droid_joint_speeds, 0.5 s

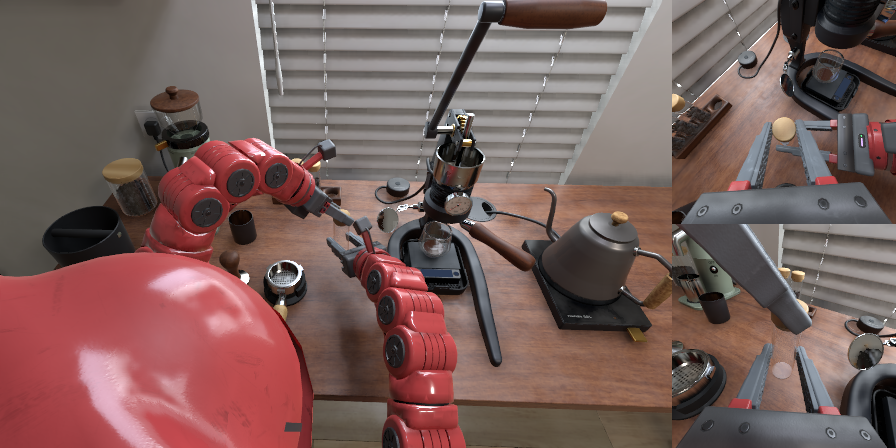R joints -36 15 -12 18 9 -19 154, 520 456 72, 31 85 -42, 94 -34 -1, 35. L joints 46 16 29 29 -82 35 -6, 517 454 149, 64 -7 -77, -11 -99 0, 33. Torso joints 515. Camera 139 63 637, 50 53 -69, 73 -68 0

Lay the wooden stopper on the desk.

[0.00, 0.00, 0.00, 0.00, 0.00, 0.00, 0.00, 0.98, -0.01, 0.03, -0.01, -0.01, 0.03, 0.02, 0.03, 1.00, 0.000]
